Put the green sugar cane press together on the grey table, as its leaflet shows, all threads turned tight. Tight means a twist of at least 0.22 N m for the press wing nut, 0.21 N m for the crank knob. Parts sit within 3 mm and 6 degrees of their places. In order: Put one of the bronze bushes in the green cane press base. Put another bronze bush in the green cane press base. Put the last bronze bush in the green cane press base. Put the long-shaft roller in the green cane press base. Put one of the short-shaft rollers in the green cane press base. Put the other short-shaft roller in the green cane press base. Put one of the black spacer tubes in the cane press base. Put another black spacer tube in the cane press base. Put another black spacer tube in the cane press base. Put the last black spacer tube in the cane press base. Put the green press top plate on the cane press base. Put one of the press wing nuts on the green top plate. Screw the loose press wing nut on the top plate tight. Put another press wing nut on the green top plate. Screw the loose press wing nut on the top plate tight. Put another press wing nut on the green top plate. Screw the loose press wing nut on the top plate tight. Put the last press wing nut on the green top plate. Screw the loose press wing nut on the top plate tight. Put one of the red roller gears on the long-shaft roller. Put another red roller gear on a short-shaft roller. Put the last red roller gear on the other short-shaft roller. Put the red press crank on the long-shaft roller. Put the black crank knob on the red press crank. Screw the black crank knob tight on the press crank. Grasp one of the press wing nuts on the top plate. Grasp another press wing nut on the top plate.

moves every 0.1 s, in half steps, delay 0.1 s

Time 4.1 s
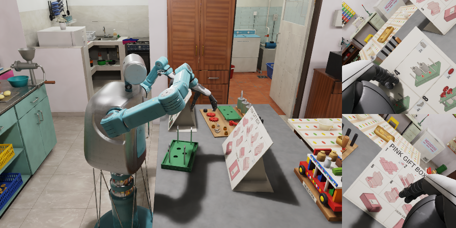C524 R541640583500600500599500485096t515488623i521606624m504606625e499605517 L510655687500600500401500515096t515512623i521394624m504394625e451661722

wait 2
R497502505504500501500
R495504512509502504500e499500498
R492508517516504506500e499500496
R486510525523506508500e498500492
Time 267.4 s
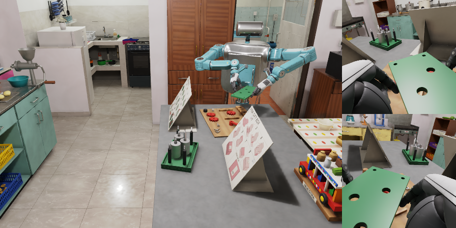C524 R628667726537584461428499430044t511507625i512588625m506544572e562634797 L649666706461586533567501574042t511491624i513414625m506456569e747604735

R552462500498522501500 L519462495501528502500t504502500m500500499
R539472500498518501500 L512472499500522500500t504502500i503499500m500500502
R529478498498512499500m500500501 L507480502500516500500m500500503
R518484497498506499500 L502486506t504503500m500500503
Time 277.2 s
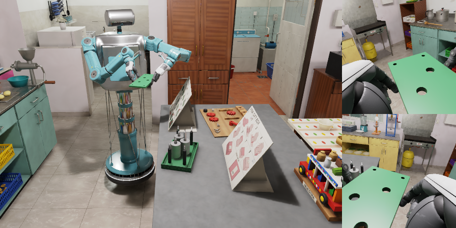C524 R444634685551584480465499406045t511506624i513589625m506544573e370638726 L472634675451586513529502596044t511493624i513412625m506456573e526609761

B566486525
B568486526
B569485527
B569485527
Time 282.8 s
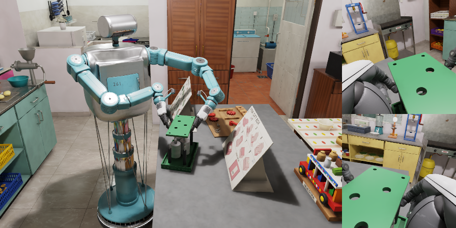C524 R499666584550585481472494404046t511506624i513589625m506544573e417634586 L527666577448585506522506597044t511493624i512412625m506456573e543605662

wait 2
R506498498 L488500501
R505502496499500498500 L488504501
R505508496 L488510501
R506510498 L488514501
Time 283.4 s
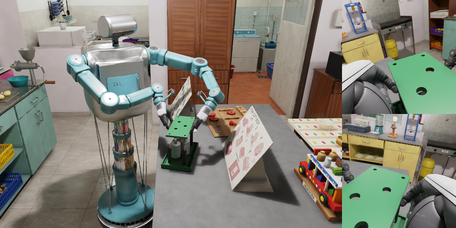C524 R499667584550585481472494404046t511505624i513589625m506544573e417634586 L527667577448585506522506597045t511493624i512412625m506456573e543606662

R506514498 L488516501
R506518498 L488518501
R506520498 L488522501
R506520498 L488524501
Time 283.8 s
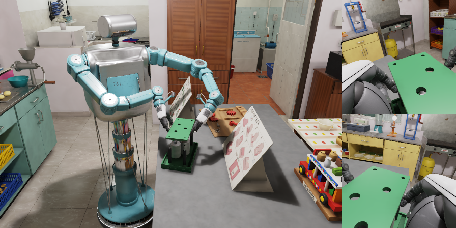C524 R499671584550584480472495404046t511505624i513589625m506544573e417636587 L527671577448585507522506597045t511494624i512411625m506456573e542609661

R508518500 L488522501
R506516500 L488518501e493522498
R506510498 L488512501
R506504498 L488508501
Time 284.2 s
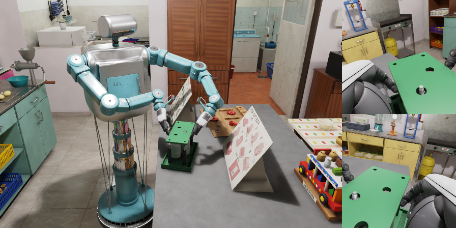C524 R499676584550585480472495404046t511505624i512589625m506544573e416638589 L527676577448585506522506597045t511494624i512411625m506456573e541612660

R508500498
hold
hold
R506494500
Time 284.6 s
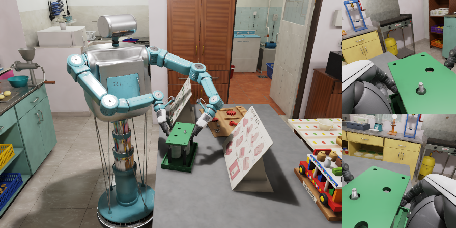C524 R499678584550584480472495404046t511505624i512589625m506544573e416638589 L527677577448585506522506597045t511494624i512411625m506456573e540614660

hold
R506496500500498500500 L488500501
L488502503501502504500
R506498498500498500500 L488502503
R506502498 L488502501
R506504498 L487504499
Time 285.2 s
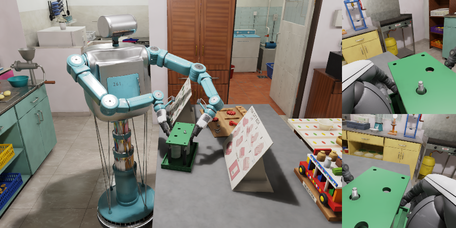C524 R499678584549585481472495404046t511505624i513589625m506544573e416638589 L527678577447585507521506598045t511494624i512411625m506456573e540614660

R506502498 L488506501
R506502500 L488504501
R506502500 L488504501
R504502501 L490506501
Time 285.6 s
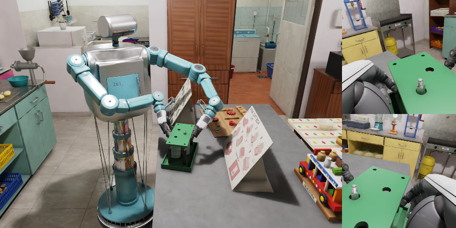C524 R499679584549585481472495404046t511505624i513589625m506544573e416639590 L527679577447585507521506598045t511494624i512411625m506456573e540615659

R504504499 L490508501
R504506499 L492508500
R504506499 L494508500
R506506498 L494506500
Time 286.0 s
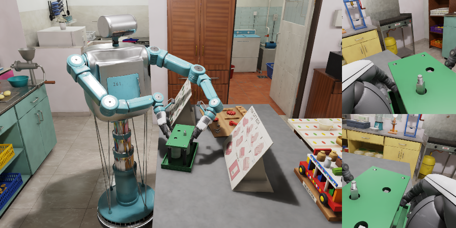C524 R498681584549585481472495404046t511505624i513589625m506544573e415640590 L527681577447585507522506597045t511494624i512411625m506456573e539616659

R506504498 L494504500
R504500501 L492502502
R503498503 L491502505
R501498502 L488500503
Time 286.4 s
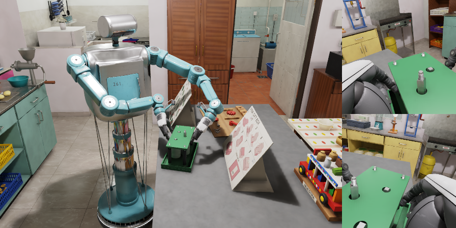C524 R499683584549585481472495404046t512505624i513589625m506544573e415640591 L527683577447585507522506597045t512494624i513411625m506456573e538617658

R500498500e500496492 L487500499
R503498495 L491500496
R505498495 L493500496
R507498496
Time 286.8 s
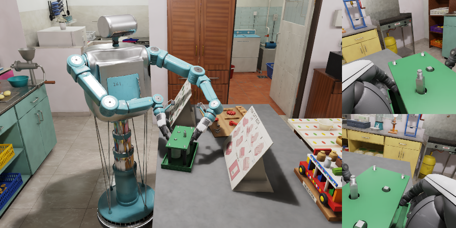C524 R498683584549585481472495404047t512505625i514590625m506544573e415640590 L527684577447585507522506597046t512495624i513411625m506456573e538618658

R508500500 L496500501
R507498504 L495500504
R504498505 L491500505
R501500504 L489500505
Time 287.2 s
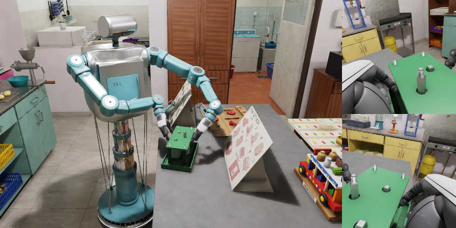C524 R499684584549585481472495404047t512505624i513590625m506544573e416640590 L527684577447585507522505597046t512495624i513411625m506456573e538618657

R499502502 L487502504
R501502502 L488504503
R502504501 L488506503
R502504501 L488506501
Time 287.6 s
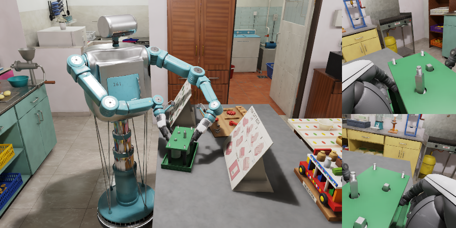C524 R498685585549585481472495404047t512505625i514590625m506544573e415641591 L527685577447585507522506597046t512495624i513410625m506456573e538619658

R502504501 L488506501
R502504501 L488506503
R502504501 L488506503
hold
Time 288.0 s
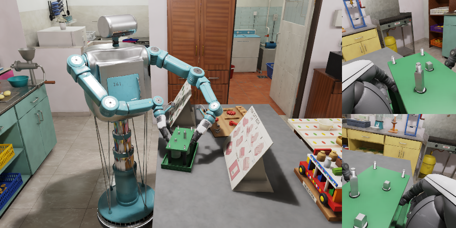C524 R498687585549585481472494404047t513505625i514591625m506544573e415641591 L527687577447585507522506597047t512495624i513410625m506456573e538620658

hold
hold
R494498502 L498500499i502500501
R488498501t502497500i501501501 L505500496t503503501i502498501m500500501
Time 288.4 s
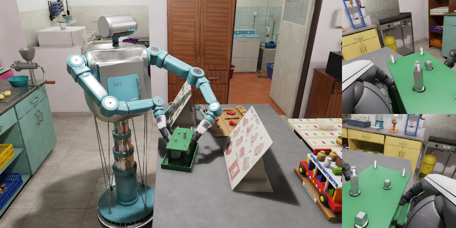C524 R498687585549585481472494404048t514504625i514591625m506544573e415641592 L527687577447585507522506597047t512495624i513410625m506456573e537620658

R482500503t501496500i500503500m500500501 L511498495t502505500i502497500
R481500505t500495500i500504500 L515498496i501496500m500500501
R483500505 L517498495m500500501
R486498502 L513498496
